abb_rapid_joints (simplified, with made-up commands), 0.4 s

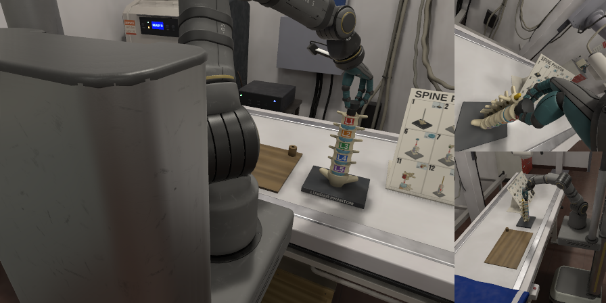R joints -50 29 -75 107 24 32 11, 515 -132 266, 0 1 -100, 75 -66 -1, 23, tips 10 23 104, 22 57 105, 7 59 105. Torso joints 569. Base. Camera -280 -195 515, 78 41 -47, 47 -88 1
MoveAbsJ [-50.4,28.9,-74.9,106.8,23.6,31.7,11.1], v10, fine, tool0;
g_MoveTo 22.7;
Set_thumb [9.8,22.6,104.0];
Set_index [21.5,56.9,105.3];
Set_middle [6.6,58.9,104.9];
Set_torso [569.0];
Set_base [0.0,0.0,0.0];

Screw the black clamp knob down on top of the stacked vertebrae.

MoveAbsJ [-53.6,40.3,-80.7,102.9,24.2,40.1,28.8], v150, fine, tool0;
g_MoveTo 8.0;
Set_thumb [19.5,56.6,87.9];
Set_index [17.2,38.8,98.9];
Set_middle [4.9,40.9,97.1];
Set_base [-0.1,0.0,0.0];
